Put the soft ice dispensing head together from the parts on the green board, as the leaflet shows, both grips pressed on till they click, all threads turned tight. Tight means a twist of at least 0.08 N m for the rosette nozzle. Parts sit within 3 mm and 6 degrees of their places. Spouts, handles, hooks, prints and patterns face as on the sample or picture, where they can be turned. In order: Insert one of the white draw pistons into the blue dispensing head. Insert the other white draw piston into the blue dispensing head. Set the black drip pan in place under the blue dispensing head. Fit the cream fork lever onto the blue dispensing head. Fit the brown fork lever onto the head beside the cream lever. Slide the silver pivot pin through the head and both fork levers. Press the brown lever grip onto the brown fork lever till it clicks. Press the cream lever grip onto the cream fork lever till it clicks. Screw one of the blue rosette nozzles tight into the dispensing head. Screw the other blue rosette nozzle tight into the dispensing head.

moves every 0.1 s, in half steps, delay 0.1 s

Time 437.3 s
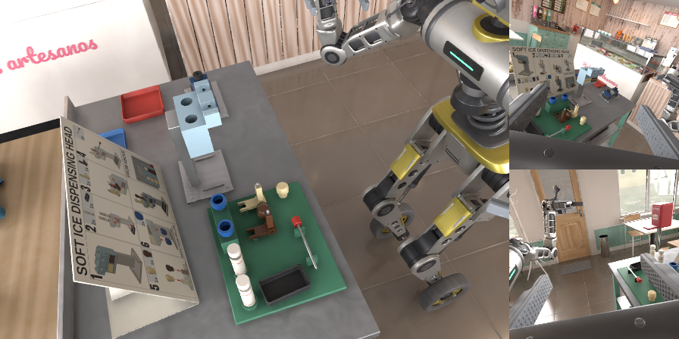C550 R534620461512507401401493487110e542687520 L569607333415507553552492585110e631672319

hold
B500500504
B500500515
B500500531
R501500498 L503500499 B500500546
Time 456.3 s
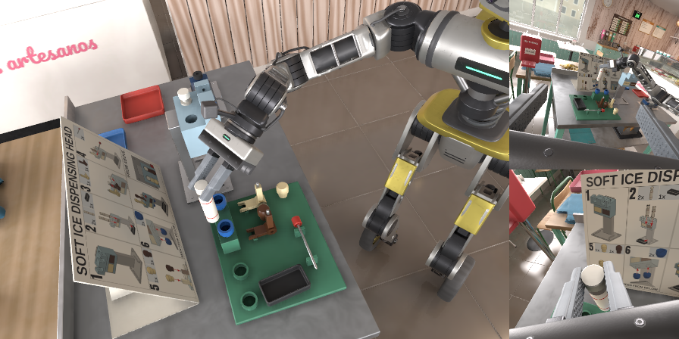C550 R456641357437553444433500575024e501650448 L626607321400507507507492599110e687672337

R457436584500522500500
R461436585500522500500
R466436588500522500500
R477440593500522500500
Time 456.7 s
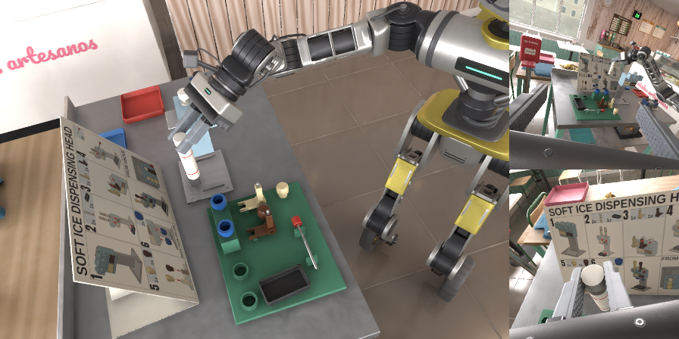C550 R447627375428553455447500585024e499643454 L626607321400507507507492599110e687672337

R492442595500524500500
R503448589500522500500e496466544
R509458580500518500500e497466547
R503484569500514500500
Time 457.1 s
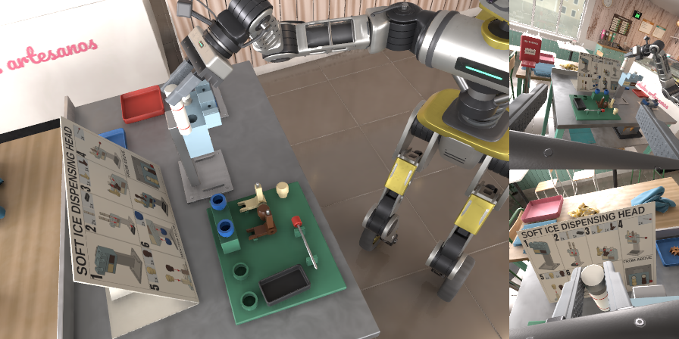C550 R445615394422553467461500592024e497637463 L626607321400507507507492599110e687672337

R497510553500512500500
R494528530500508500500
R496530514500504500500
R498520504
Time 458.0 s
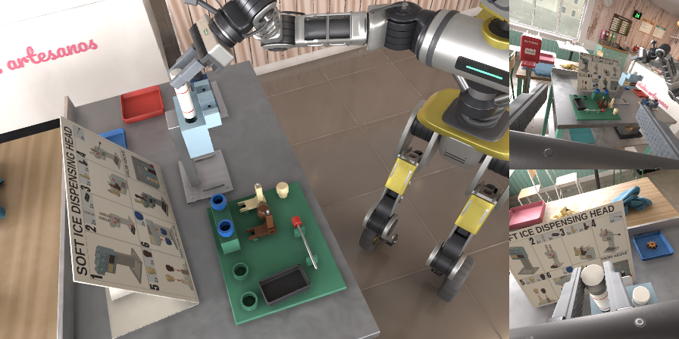C550 R445618407419553474470500595024e497638472 L626607321400507507507492599110e687672337

R500516500500502500500
R500522500
R500526500
R500534500
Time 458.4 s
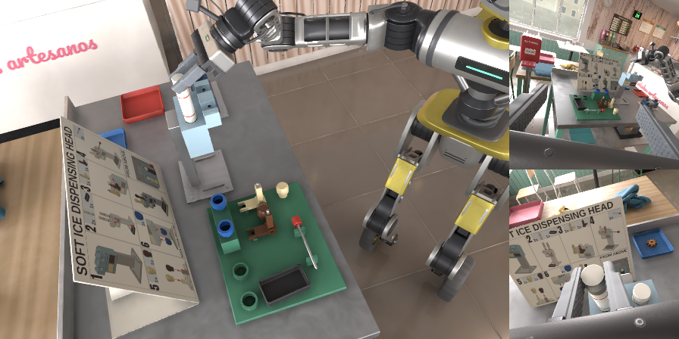C550 R445622407419553475471500596024e497640474 L626607321400507507507492599110e687672337

R500546500
R498560499
R496568498
R494570498
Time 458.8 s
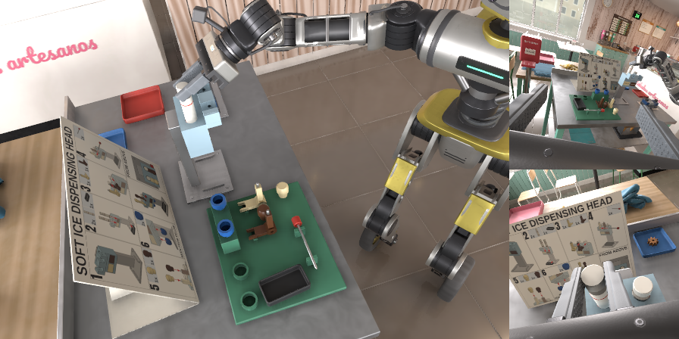C550 R445628407418551474471501596024e498643477 L627607321400507507507492599110e687672337

R494570498
R494570498
R494568498504500495500
R493562497
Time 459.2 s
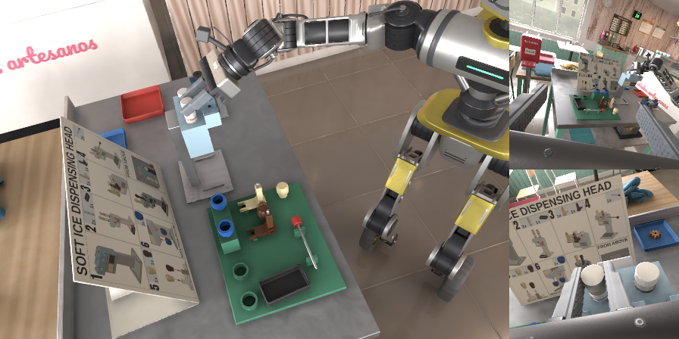C550 R445638407418551474470501596024e499647482 L627607321400507507507492599110e687672337

R493552497
R496522498
R500504500
R500500500
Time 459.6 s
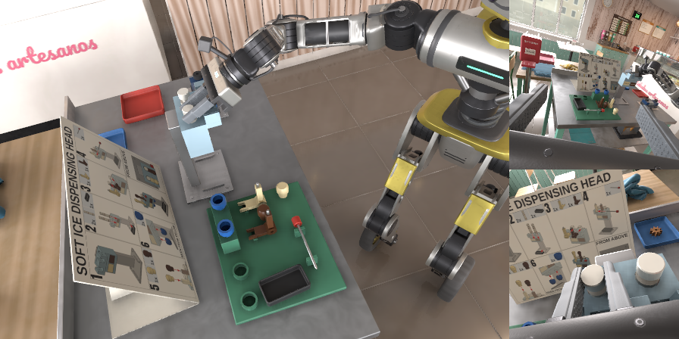C550 R445642407418551475471500596024e499648483 L627607321400507507507492599110e687672337

R500500500502500496513
hold
hold
hold
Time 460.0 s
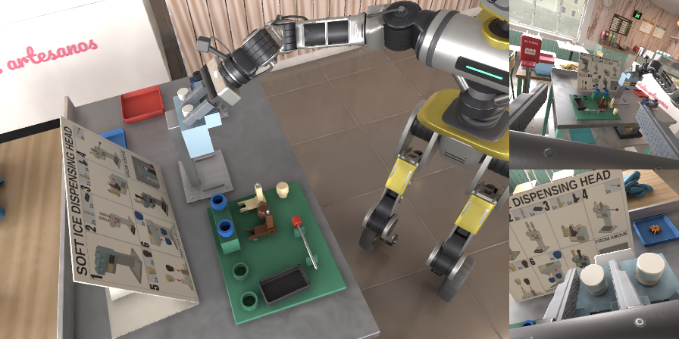C550 R445642407419553475471500596037e499648482 L626607321400507507507492599110e687672337

hold
hold
R519486506
R542474509500500500478
R555464500
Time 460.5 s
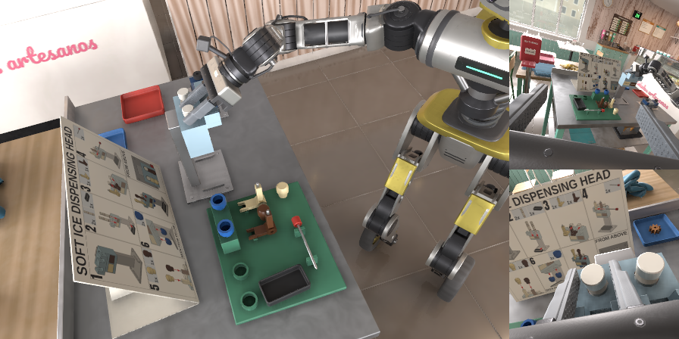C550 R446641407419553475471500596037e499648483 L626607321400507507507492599110e687672337

R563464480500498500500
R589452447500494500500e490476443
R582468416e490462428
R548496425501496498500e494462443
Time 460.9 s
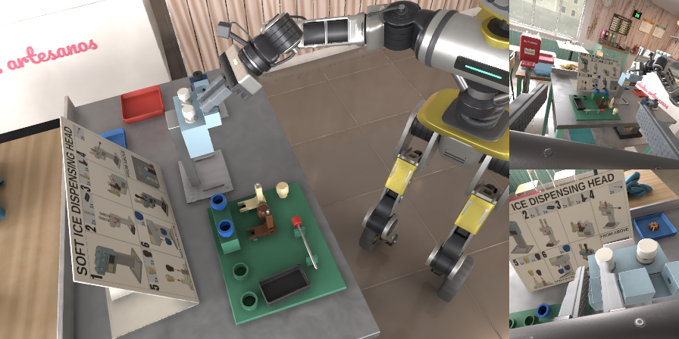C550 R459633403419553475470500595015e498645477 L627607322400507507507493600110e687672337

R522504464
hold
R500500500
hold
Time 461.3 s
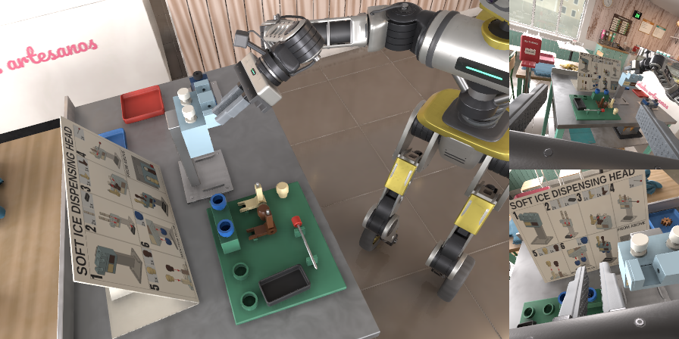C550 R465633394420554474469500595015e497640469 L626607321400507507507492599110e687672337

hold
R512516483e500494496 Le498500499
R526534465e501492487
R538550447501498498500e501492472
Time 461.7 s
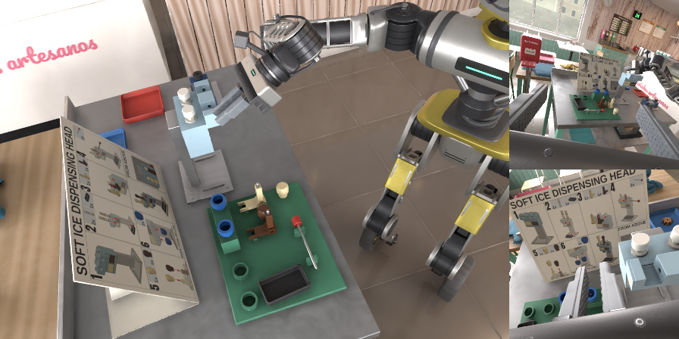C550 R466634393420554474469500595015e497639469 L626607321400507507507492599110e687672337

R546560435501496498500e503502453
R551570428e503502447
R553574427501498498500e508496442 Le497500501
R553570427501496498500e511494439
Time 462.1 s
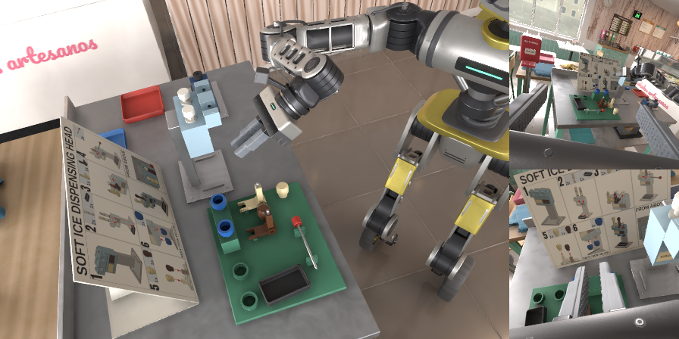C550 R475647379421555473467500594015e498639460 L626607321400507507507492599110e687672337

R553570429e514494437 Le501500498
R553568429e519500432
R555570428501498498500e526498426
R555568428501496498500e527510427
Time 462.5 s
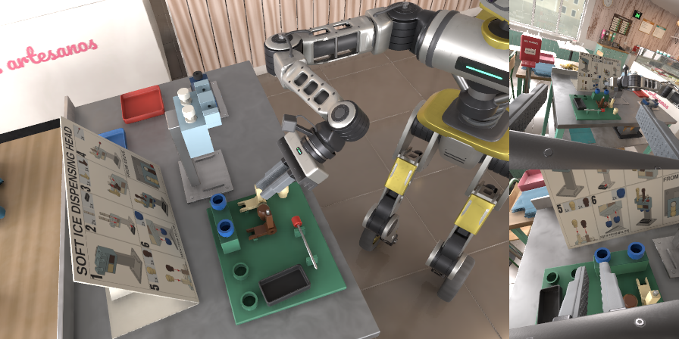C550 R486662364422555472466499594015e501638446 L626607321400507507507492599110e687672337

R554568430501496498500e532512427
R554572430501496498500e538508427
R553572429501496498500
R550566430
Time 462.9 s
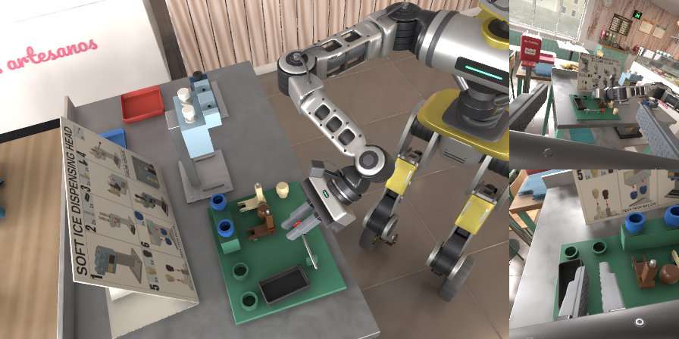C550 R498677349423556470463499593015e508640429 L626607321400507507506492599110e687672337

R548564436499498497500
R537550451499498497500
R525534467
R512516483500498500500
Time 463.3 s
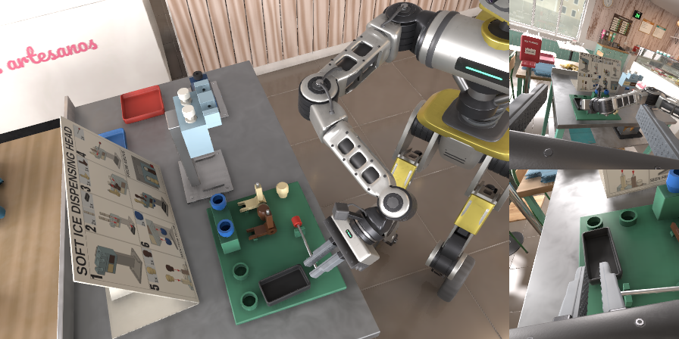C550 R508690336424557469462500593015e519647417 L626607321400507507506492599110e687672337

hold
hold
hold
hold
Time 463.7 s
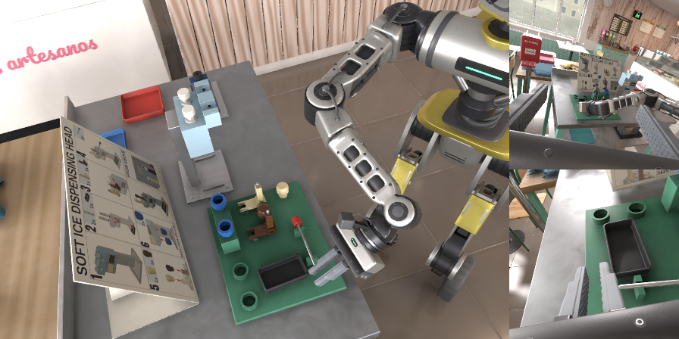C550 R509692333424557469461499592015e521648415 L626607321400507507507492599110e687672337

R488500519500504500500e490486509
R474506535500506500500e479480517
R461516524500506500500e482490516
R455528502
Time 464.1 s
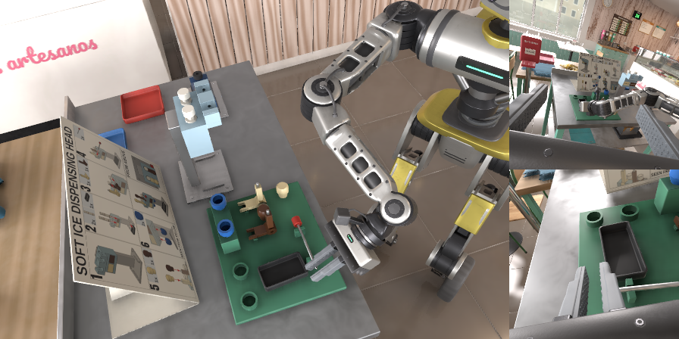C550 R506692337424557470463499593015e518645417 L626607321400507507507492599110e687672337

R458528491
R467524490
R483514495
hold
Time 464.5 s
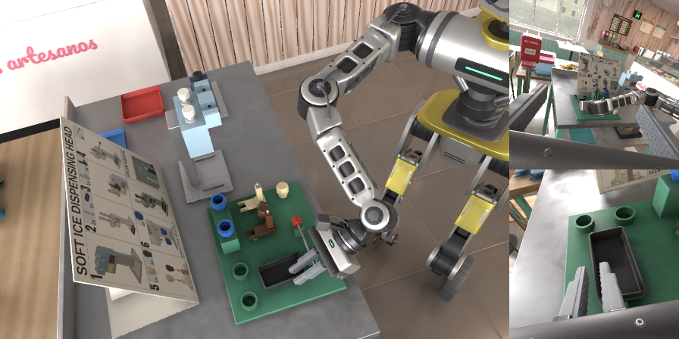C550 R498698336423557471465499594015e518647418 L626607321400507507507492599110e687672337

hold
R500498500500500500484
hold
hold
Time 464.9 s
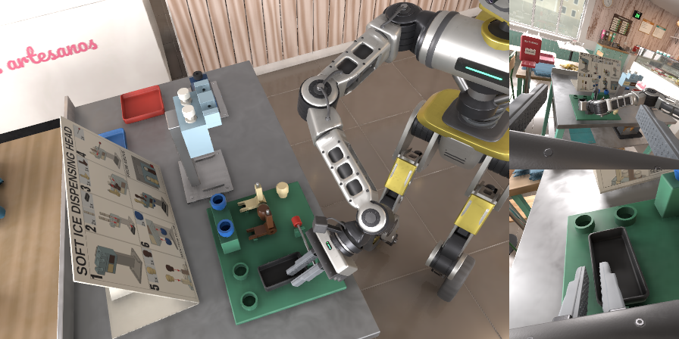C550 R497698336423557471465499594010e518648418 L626607321400507507507492599110e687672337

R500500500
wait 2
R500478500
R498452506500498500500
R491434520500490500500
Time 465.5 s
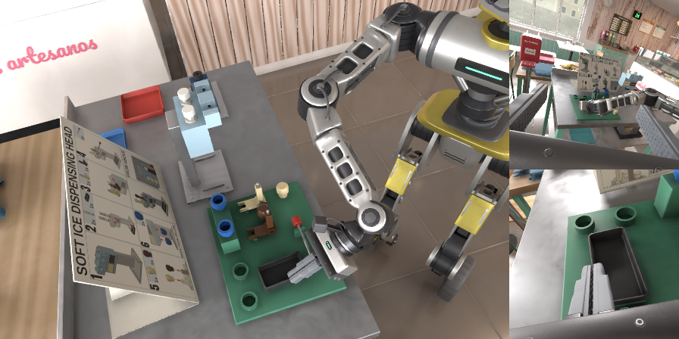C550 R497697336423557471465499594001e517647418 L626607321400507507507492599110e687672337

R487426536500482500500
R480422550500474500500
R477420558500470500500
R477424564500468500500
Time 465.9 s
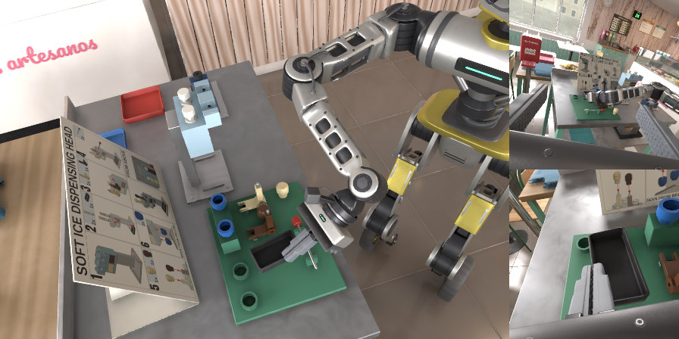C550 R495682343427557462453499588001e508638430 L626607321400507507507492599110e687672337

R477428568500466500500e460460618
R478442571500464500500
R481456574500464500500
R482474577502464501500
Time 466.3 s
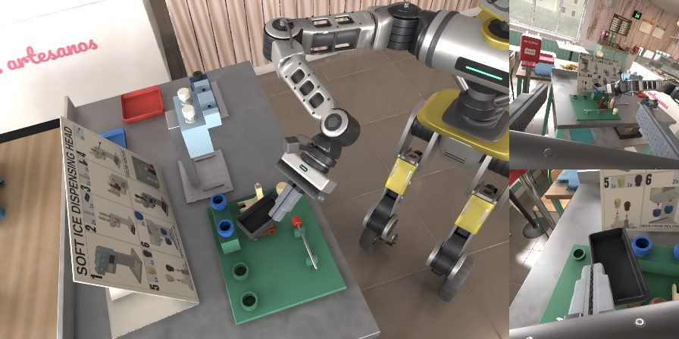C550 R490667357439557445433500574001e499630455 L626607321400507507507492599110e687672337

R485486579502464501500
R487498580501464498500
R489502580501464498500
R489502580500464500500
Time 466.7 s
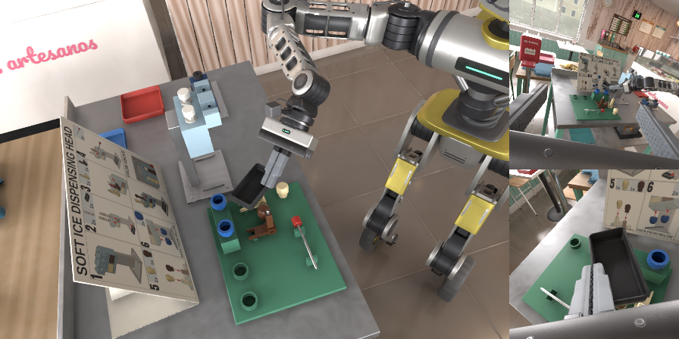C550 R487663374456558431416499554001e499632483 L626607321400507507507492599110e687672337

R491504581500464500500
R491508581502464501500
R491512581502462501500
R491524581500462500500
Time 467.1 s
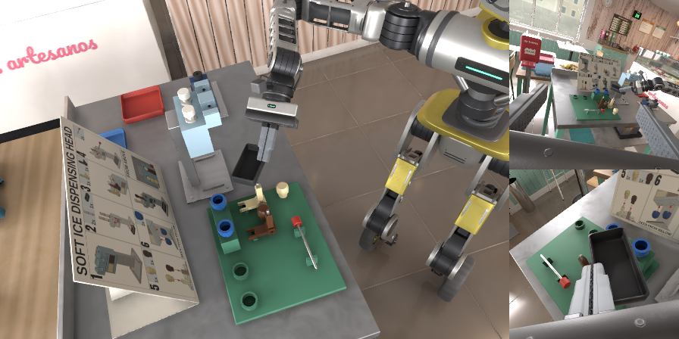C550 R485664392476558422405500530001e507637506 L626607321400507507507492599110e687672337

R489538580500462500500
R489556576500464500500
R487572571500466500500
R485582565499470502500
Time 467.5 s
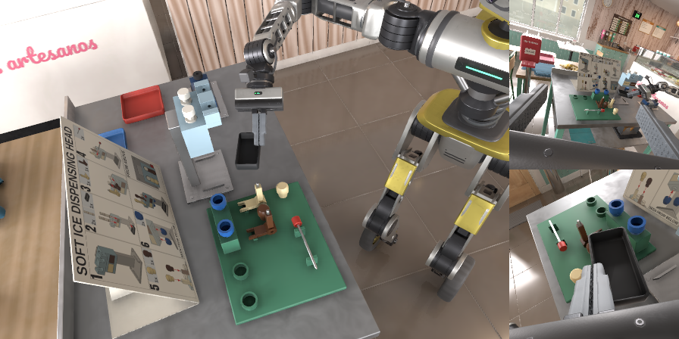C550 R483672409497558419400500504001e516640518 L626607321400507507507492599110e687672337

R483584560499470502500
R475576552500472500500
R464562543500474500500
R450540530502480501500
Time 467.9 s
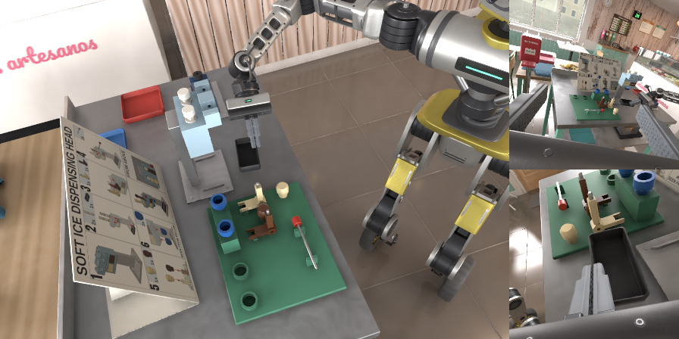C550 R478689422514557419402500483001e517641519 L626607321400507507507492599110e687672337

R443520517501484503500
R450516504
R465518496
R480514496500500500500
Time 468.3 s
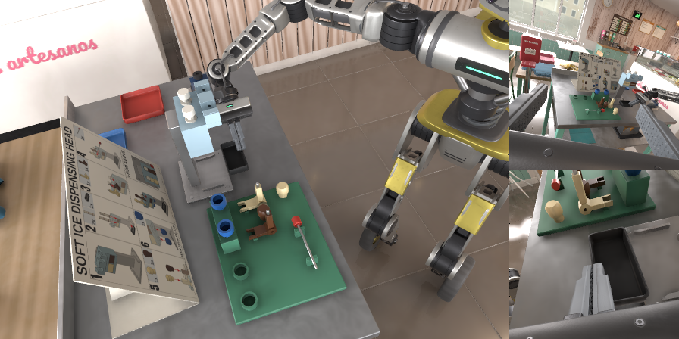C550 R468695426524558422404500471001e510641510 L626607321400507507506492599110e687672337

hold
hold
hold
R514482497500502500500
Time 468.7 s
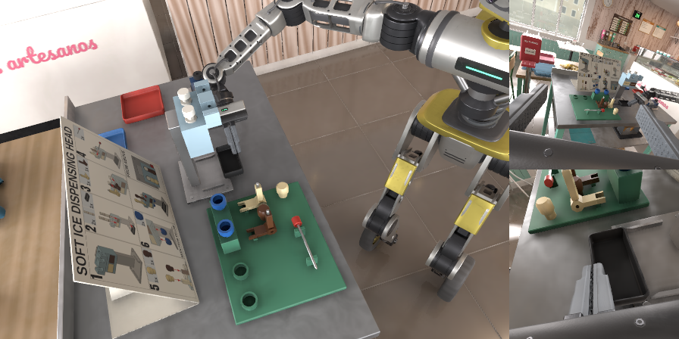C550 R465697426524558422404500471001e508641507 L626607321400507507507492599110e687672337

R530462491500506500500
R543440482500512500500
R549428473500516500500
R545424456500520500500
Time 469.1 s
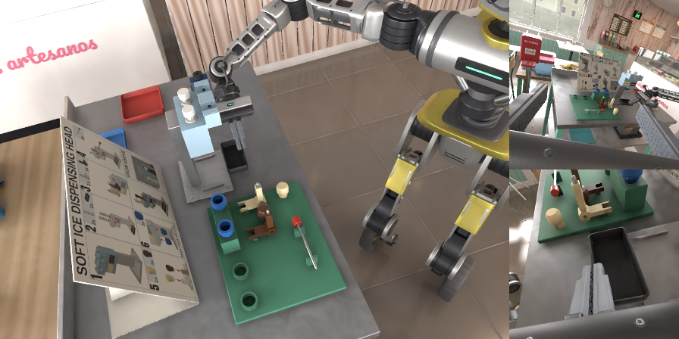C550 R471690424520558421403500475001e512641513 L626607321400507507507492599110e687672337

R538428438500526500500
R528434425500530500500
R522440418498534499500
R517454411498536499500
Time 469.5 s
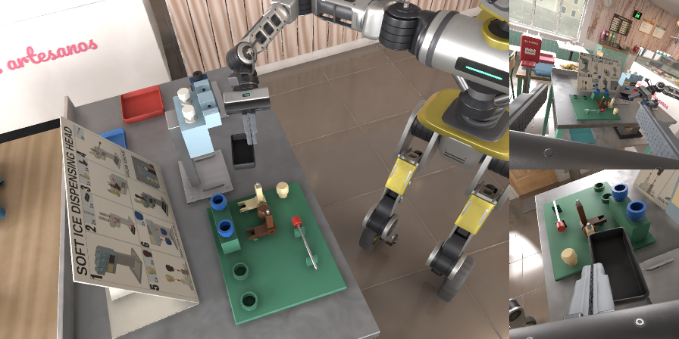C550 R479675412505559419400499493001e515640517 L626607321400507507507492599110e687672337

R510466406500538500500
R505478404500538500500
R500488404498538499500
R498498405498538499500e457480403
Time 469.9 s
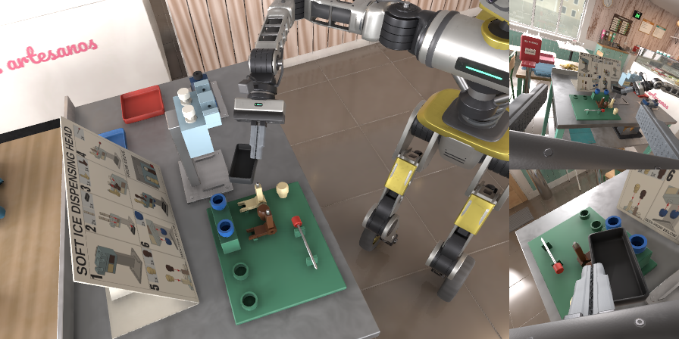C550 R481667392484559421402499519001e507638506 L626607321400507507506492599110e687672337

R496506404497538501500e462478392
R495510406499538502500e469488382
R497518407500538500500e477496377
R500526409500538500500
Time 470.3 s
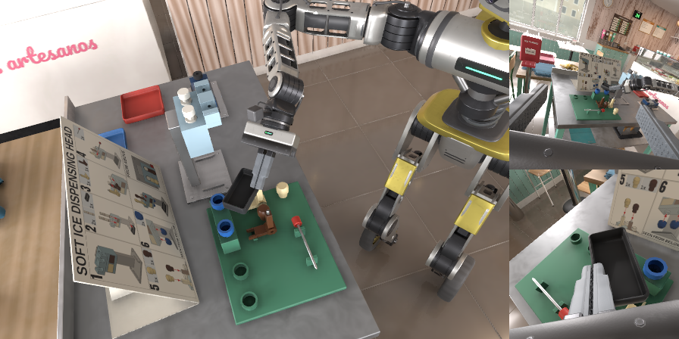C550 R481667371463558427410499544001e499634483 L626607321400507507506492599110e687672337

R506534411500538500500
R517542416500538500500
R528548421500536500500
R539552430499534502500
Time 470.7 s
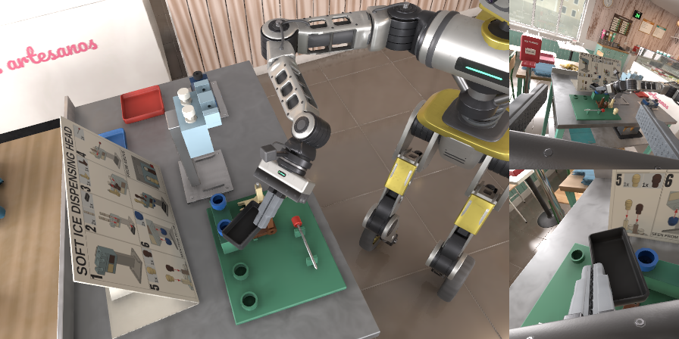C550 R483674352445558439425499566001e498636456 L626607321400507507506492599110e687672337

R548556436501534503500
R551556442502532501500e558528388
R549554447500528500500e562528403
R536552461500520500500e553528429
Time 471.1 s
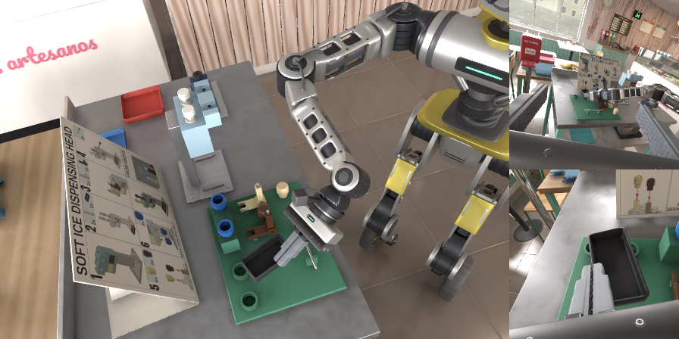C550 R493685337432557455444498583001e508643430 L626607321400507507506492599110e687672337

R524550475500512500500
R511540490500506500500
R503530497
R500516500
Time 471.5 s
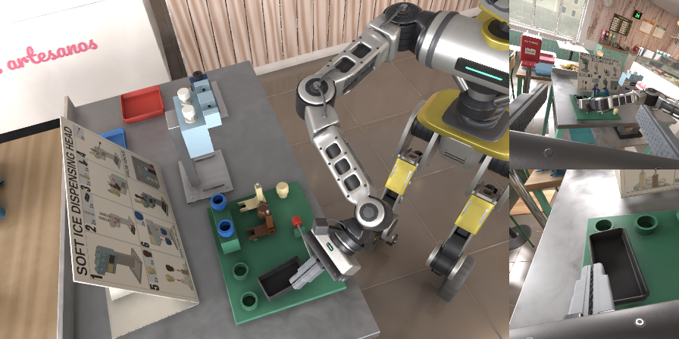C550 R499696331427557462453498588001e517648419 L626607321400507507507492599110e687672337

R500506500500500500514
hold
hold
hold
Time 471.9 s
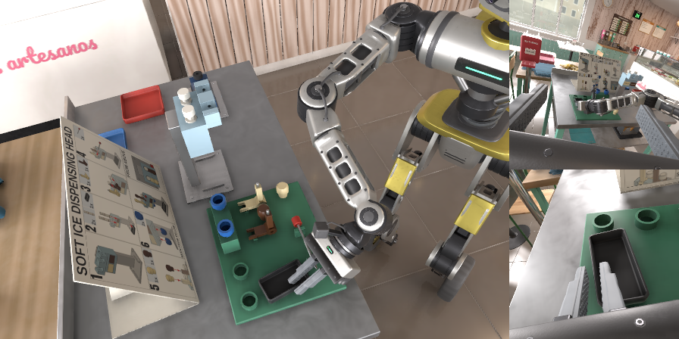C550 R499698331427557462453498588015e517650419 L626607321400507507507492599110e687672337

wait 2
R514488508
R526478516
R535472520
R535474520
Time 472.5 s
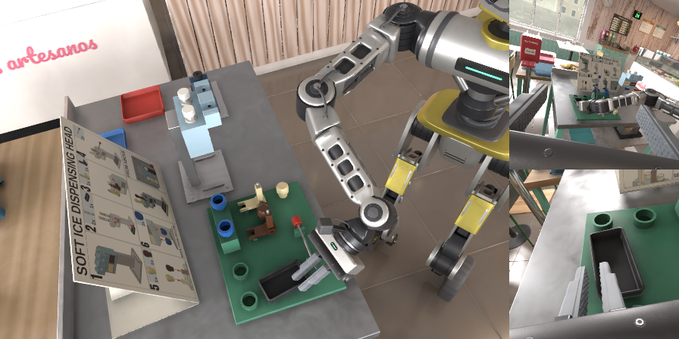C550 R501695333427557462453499588015e516649419 L626607321400507507507492599110e687672337

R530482515
R523494512498500499500
R514500508
hold
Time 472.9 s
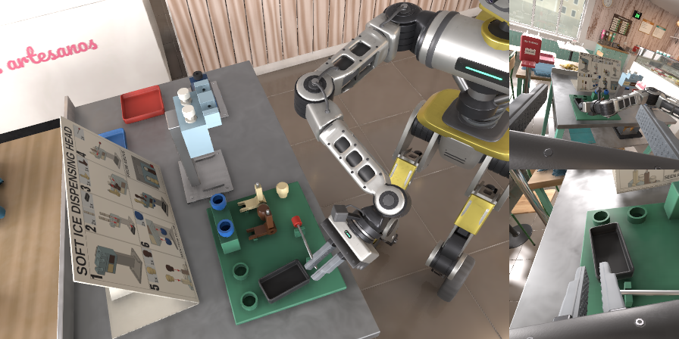C550 R508692336427557462453499588015e516647420 L626607321400507507507492599110e687672337

hold
hold
R490510493
R480518487
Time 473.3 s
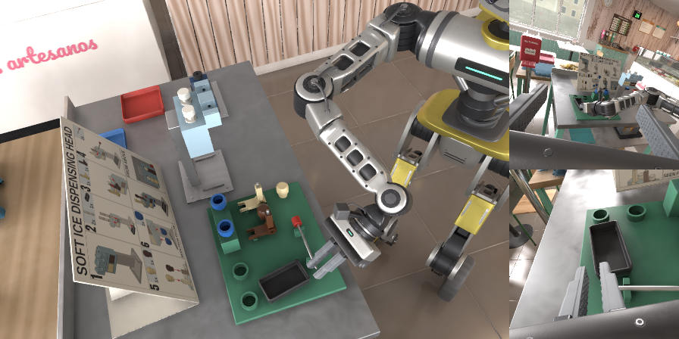C550 R508692337427557462453500588015e515647420 L626607321400507507507492599110e687672337

R472524484501500498500
R470524485
R473522486
R479518489
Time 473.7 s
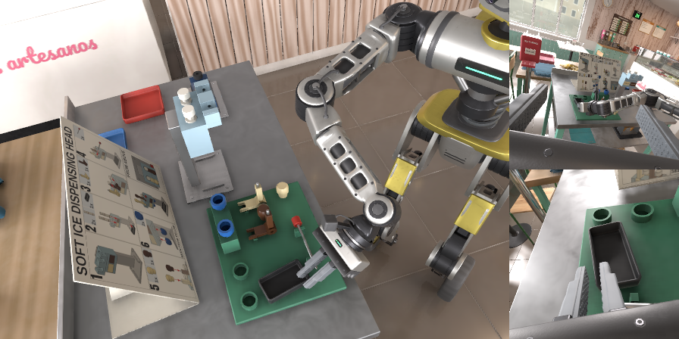C550 R502697333428558462453499588015e516649420 L626607321400507507507492599110e687672337

hold
R496502498
hold
R500500500500500500484
hold
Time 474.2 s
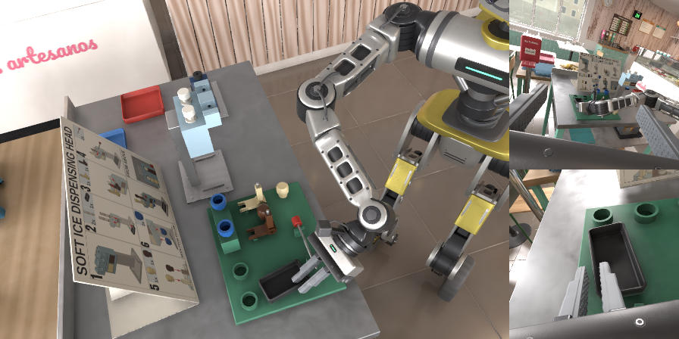C550 R501699332428558462453500588015e517650419 L626607321400507507507492599110e687672337

hold
hold
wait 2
R499476502
R495452507500498500500
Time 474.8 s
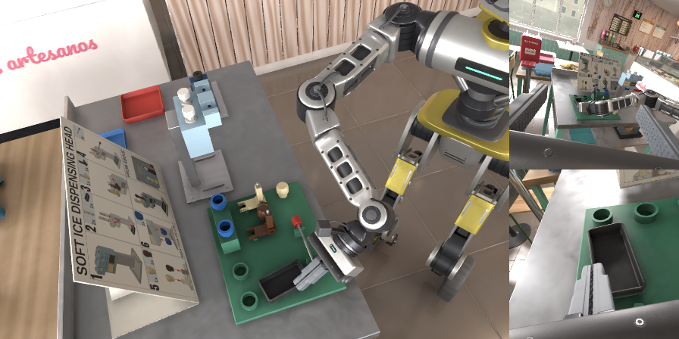C550 R500699332428558462453500588001e517650419 L626607321400507507507492599110e687672337

R480436522500490500500
R465438539500480500500
R452436555500472500500
R449438563500468500500e438458613
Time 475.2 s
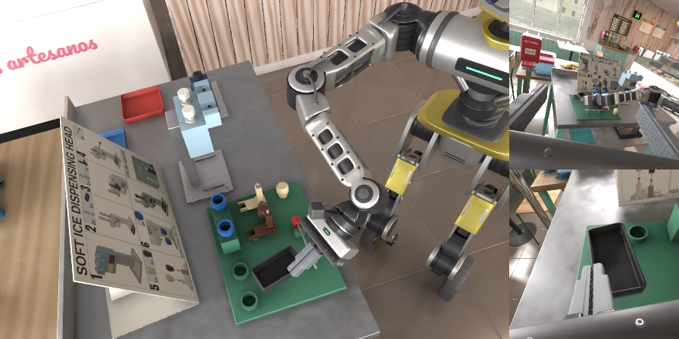C550 R497687337431558457447500585001e510644427 L626607321400507507507492599110e687672337

R452442571500466500500e449460622 Le499502502
R458448576500466500500
R468458584500464500500
R477464588500462500500
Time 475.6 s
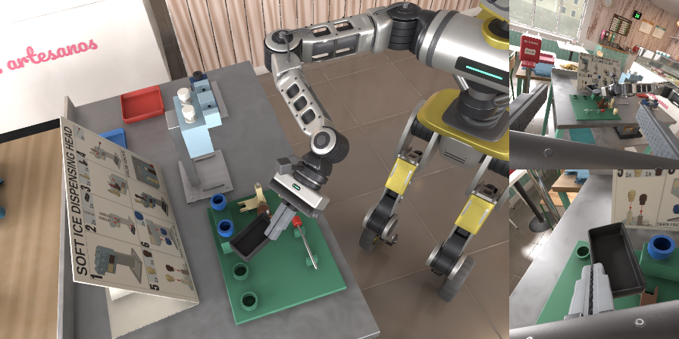C550 R487675352444558441428500569001e499637453 L626607321400507507507492599110e687673337

R487476595500462500500
R493482595500464500500
R499486598502464501500
R501488598503462499500
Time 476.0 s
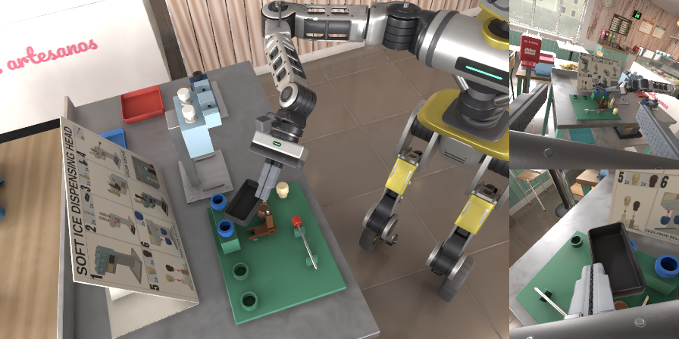C550 R484669371462557428411500546001e499636483 L626607321400507507507492599110e687672337

R501492598503462499500
R500496600500462500500
R498510600500462500500
R495528596500464500500
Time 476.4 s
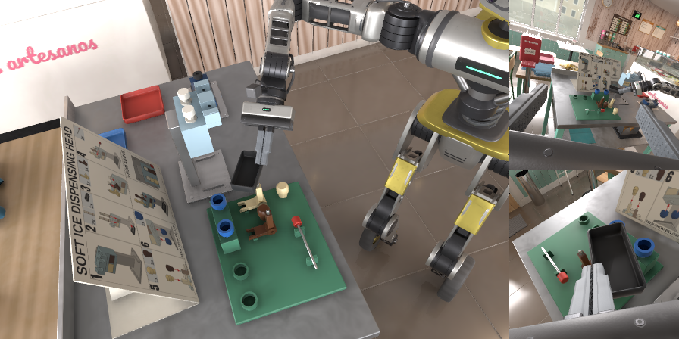C550 R484667392483558420402500521001e508638507 L626607321400507507507492599110e687672337

R490550587500466500500
R487568580500468500500
R484580572500470500500
R481584564502472501500
